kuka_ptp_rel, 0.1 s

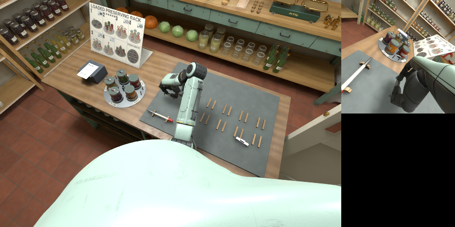R joints 30 24 90 36 -98 -60, 616 -169 67, 1 1 -100, 76 65 1, 9, tips 23 37 128, 24 75 130, 8 54 76, -13 51 67. Torso joints 653. Head -17 60. Camera 94 -19 796, 48 -14 -87, -29 -96 0

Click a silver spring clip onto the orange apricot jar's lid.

PTP_REL {A1 -2.29, A2 0.38, A3 0.96, A4 -0.41, A5 0.05, A6 2.05}
GRIP(0.0)
